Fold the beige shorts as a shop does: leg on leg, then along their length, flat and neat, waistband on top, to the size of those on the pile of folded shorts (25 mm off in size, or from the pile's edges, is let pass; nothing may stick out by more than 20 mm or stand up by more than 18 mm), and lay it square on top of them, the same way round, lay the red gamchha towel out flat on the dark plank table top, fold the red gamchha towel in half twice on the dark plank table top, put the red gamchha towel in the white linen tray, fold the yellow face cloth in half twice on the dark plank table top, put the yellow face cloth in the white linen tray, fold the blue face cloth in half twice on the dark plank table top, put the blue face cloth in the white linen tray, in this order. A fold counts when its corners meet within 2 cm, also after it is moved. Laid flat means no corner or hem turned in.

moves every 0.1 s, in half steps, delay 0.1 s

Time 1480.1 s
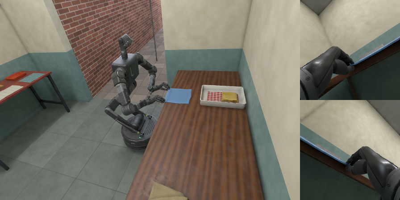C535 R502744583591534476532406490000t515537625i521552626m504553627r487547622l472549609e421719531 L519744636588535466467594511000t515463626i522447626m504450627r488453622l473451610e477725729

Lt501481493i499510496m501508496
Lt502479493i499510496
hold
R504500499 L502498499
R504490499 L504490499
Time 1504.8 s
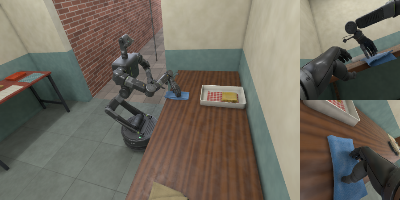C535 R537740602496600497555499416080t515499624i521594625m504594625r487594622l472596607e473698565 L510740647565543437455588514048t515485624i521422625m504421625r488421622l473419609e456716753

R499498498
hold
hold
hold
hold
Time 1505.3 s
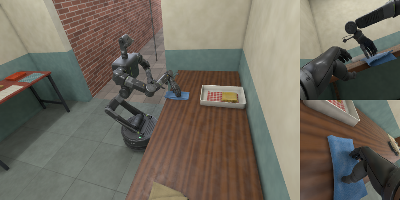C535 R537740602496600497555499416080t515499624i521594625m504594625r487594622l472596607e473698565 L510740647565543437455588514048t515485624i521422625m504421625r488421622l473419609e456716753

Rm500501500
hold
R501500497
R503500497
R505498496
R505498496t501501501i500499500
R507500496
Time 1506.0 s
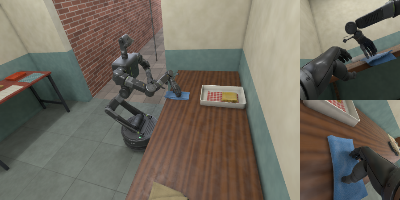C535 R538740602496600497555500416080t515499624i521594625m504594625r487594622l472596607e473697565 L510740647565543437455588514048t515485624i521422625m504421625r488421622l473419609e456716753

hold
hold
Rt500502500i500498500m500499500r500496500l500496502
Rt500507500i500496500m500498500r500494500l500495502
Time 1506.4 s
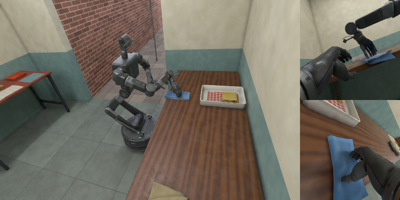C535 R539740601496600497555500416080t515499625i521593625m504594625r487594622l472595607e474697565 L510740647565543437455588514048t515485624i521422625m504421625r488421622l473419609e456716753

Rt501512501i500494501m500496500
Ri500494501m500496500r500496500l500497501
Rt500504500i500496500r500497500l500497501
Rt500499499i500499499
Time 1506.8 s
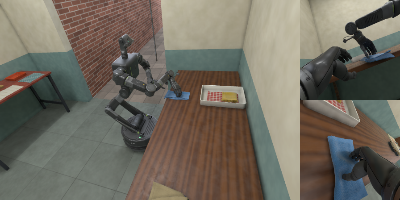C535 R539740601496600497555500416066t515508626i521588626m504590625r487588622l472590609e474697565 L510740647565543437455588514048t515485624i521422625m504421625r488421622l473419609e456716753

Rt500497499r500498500l500498500
Rt500499500i500499500m500498500r500497500l501497500
R499494498i500498500r500497500l500499499
R497478499t500498500i500501500m500499500r500501500l500502499
R493464498t500496499i500503500m500502500r500506500l500505499e509474489
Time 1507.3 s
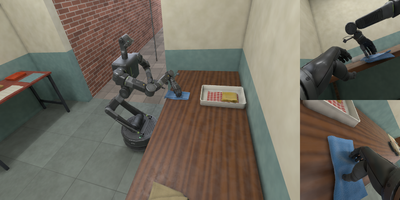C535 R539740601496600497555500416067t515507625i521587625m504589625r488584622l473586609e474697565 L510740647565543437455588514048t515485624i521422625m504421625r488421622l473419609e456716753

R488460496500498500500t500495499i500505500m500504500r500509500l501505499e510462478
R483464493499496498500t500498500i500502500m500502500r500505500l501502500e505460471
R477472488498494494500e498466463
R470478485496492489500t500503500i500499500r500498500l499500500e493470454
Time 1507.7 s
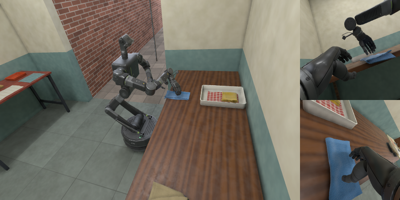C535 R537733601496600496556499417074t515502624i521591625m504591625r487592622l473592608e475691562 L510740647565543437455588514048t515485624i521422625m504421625r488421622l473419609e456716753

R464484480495490485500t500507500i500497500m500498500e487470447
R460486480494488481500t500502500m500497500l499500500e482472445 L497498497
R457486478493484477500t500503500i500497500r500499500e476482445
R453490478492482475500t500499500i500499500m500499500r500500499l500498501e471494444
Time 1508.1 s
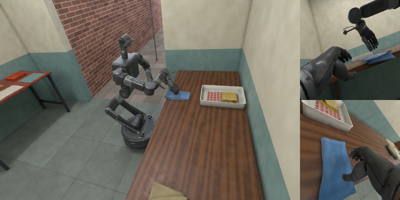C535 R531730597507600493561490421067t515507625i521589625m504590625r488590622l472591608e473685552 L510740647565543437455588514048t515485624i521422625m504421625r488421622l473419609e456716753

R452490476491480473500t500501500i500499500r500498500 L497500497
R453494478491480471500t500506500i500496500m500498500r500497500l501497501
R454494481491480471500t500501500i500498500m500497500r500497500 L497498497
R453496484491480471500t500503500i500497500m500498500r500497500l500498500 L497498497
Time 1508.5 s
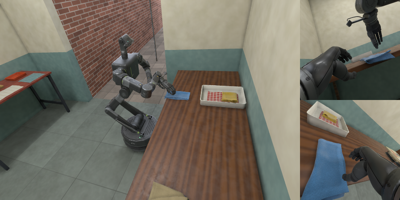C535 R523728593526596489567474431064t515509625i521586625m504588625r488588622l472589609e467685541 L510740646565543437455588514048t515485624i521422625m504421625r488421622l473419609e456716753

R456498487491480473500t500499500i500499500m500498500l500501499 L497500497
R458500493491482473500m500499500r500498500l500499499e476500472 L497500497
R462500500492482475500t500504500i500498500m500499500l500499500e484500482 L499500496
R465502503492484475500t500501500i500499500m500497500r500498500l500498500e488504489 L499500496
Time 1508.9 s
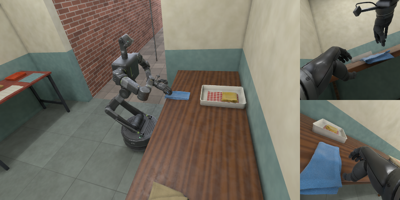C535 R515728591545588488569457442060t515510625i521584625m504585625r488585622l473588609e460685534 L509740646565543437455588514048t515485624i521422625m504421625r488421622l473419609e455717753

R466504507493484477500t500504500i500497500m500498500 L499500496
R465506509493484479500t500499500i500499500m500499500 L499500496
R464508512493484479500t500499500m500499500l500499500 L498500494499500498500
R464510512493484477500t499500500m500499500r500498500l500498500e485530499 L498502494
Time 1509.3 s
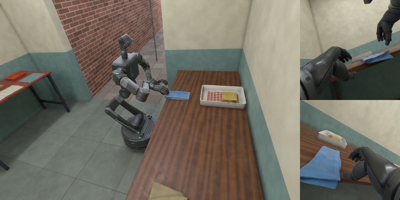C535 R508728592560579490567443453055t515513625i521582625m504583625r488583622l473586609e458686532 L509741645565543437455588514048t515485624i521422625m504421625r488421622l473419609e455717752

R464512512493486477500t500505500i500497500e476540497 L498502494499500498500
R464516512493486477500t500501500i500499500m500498500e469546495 L498502492499500498500
R466516511493484479500t500503500i500497500l500499500e465544495 L497500490499500496500
R468520512493484479500t500499500i501500500m500498500r500499500e464546493 L497502490
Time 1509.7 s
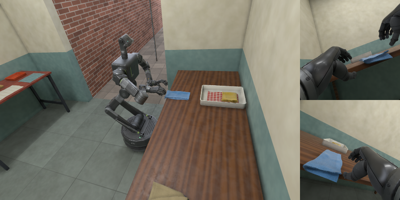C535 R502730595572569493562431463052t515514625i521580625m504582625r488582622l473583609e454693532 L509741644565542437456589513048t515485624i521422625m504421625r488421622l473419609e455718751

R473518513493484477500e462542493 L499502490501500496500
R477520512493484477500t500499500i500500501m500498500r500499500l500499500e463538495 L498504488501500496500
R480522511493484477500i500499500r500499500e460534494 L496504487499500496500
R486526509493484477500t500501500m500499500r500498500l500499500e462532493 L495506485499500496500
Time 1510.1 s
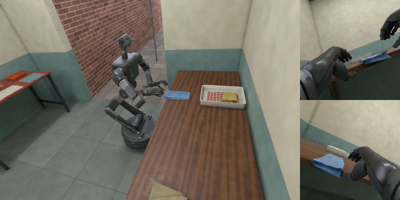C535 R496733598582557498554421473051t515514625i521580626m504580625r488581622l473582609e447702531 L508742642566540437459590513048t515485624i521422625m504421625r488421622l473419609e455720749

R492526509493484477500r500499500e463530497 L496504480498500494500
R501532510493484477500i500499500r500499500l500499500e466530500 L495508472498500494500
R512540517494484477500t500506500i500497500m500498500e470536510 L495514453498500492500
R519546519493484479500t500501500i500499500m500499500e472542518 L493520441497500490500
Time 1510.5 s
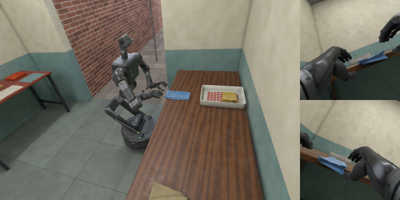C535 R495738600590544504544412483049t515515625i521578625m504579625r488579622l472581609e440708530 L507743639568536436462592512048t515485624i521422625m504421625r488421622l473419609e454724746

R521544518495488485500e479538519 L495518441498500492500
R517534513496492489500e491526518 L496512455498500494500
R509516508 L498506475
R503504503499498498500
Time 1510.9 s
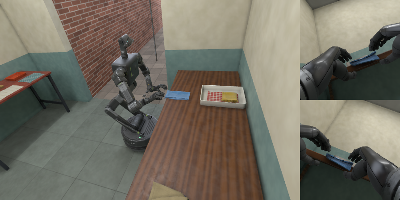C535 R498746604594533511534407489047t515516625i521577625m504578625r488579622l472581609e436715534 L506746628570532436467594510048t515485624i521422625m504421625r488421622l473419609e454731736

hold
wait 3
R502500499
L503500501
R503500501
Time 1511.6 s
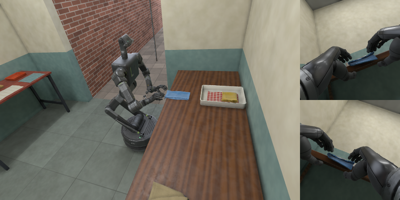C535 R499747604594532511533406490047t515516625i521577625m504578625r488579622l472581609e436715534 L506747627570531436467594510048t515485624i521422625m504421625r488421622l473419609e454732735

hold
R502500499
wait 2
R504498499 L504500499
R508498498 L508500498
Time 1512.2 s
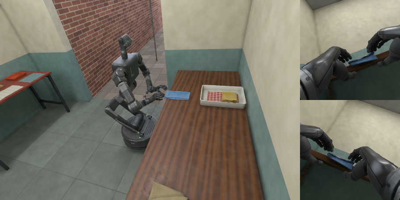C535 R499747604594532511533406490047t515516625i521577625m504578625r488579622l472581609e436715534 L506747627570531436467594510048t515485624i521422625m504421625r488421622l473419609e454732735

R511498494 L511500496
R513500494 L511500494
R513500494 L511498494502500499500
R513500496 L509498495
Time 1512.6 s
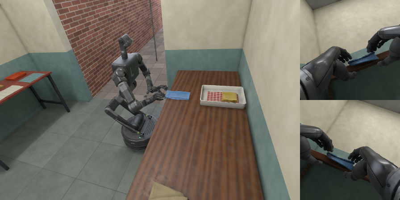C535 R501747603594532511533406490047t515516625i521577625m504578625r488579622l472581609e436715534 L508747626570531436467594510048t515485624i521422625m504421625r488421622l473419609e455732734

R511498496 L511498496
R511498496 L511500496
R511498494 L511500496
R513500494 L511498496
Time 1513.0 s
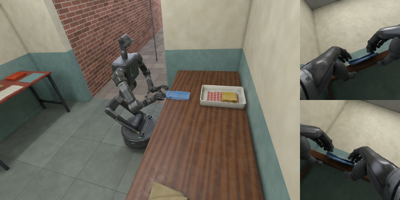C535 R503747602594532511533406490047t515516625i521577625m504578625r488579622l472581609e437714534 L510747626570532436467594511048t515485624i521422625m504421625r488421622l473419609e456732733

R513500494 L511498496
R513500496 L511498494
R511498496 L511500494
R511498496501500497500 L511498496
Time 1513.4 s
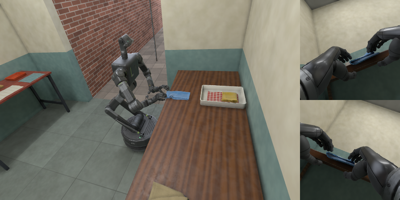C535 R506747601594532511533406490047t515516625i521577625m504578625r488579622l472581609e438714534 L512747625570532436467594511048t515485624i521422625m504421625r488421622l473419609e457732732

R511498494 L511498496
R511498494 L511498496
R511498494 L511500494
R513498494 L511500494
